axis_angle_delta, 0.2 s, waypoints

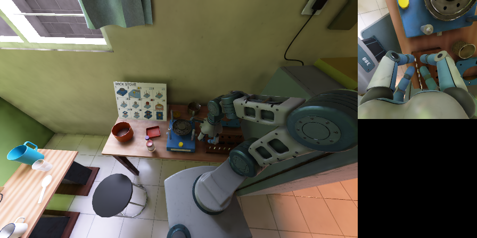R 322 -75 153, 0 1 -100, 34 -94 0, 26, tips 0 -23 157, 23 0 157, 0 22 157, -23 0 158. Base. Head -11 52. Camera 14 149 771, 60 -12 -79, -19 -98 0

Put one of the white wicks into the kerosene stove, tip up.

position: -1.8 -2.3 -4.0; rotation: -0.07 0.01 1.00 6.5; gripper: 2.7; thumb: 0.0 0.0 0.0; index: 0.0 0.0 0.0; middle: 0.0 0.0 0.0; ring: 0.0 0.0 0.0
base: 0.0 0.0 0.0
head: 0.1 0.0
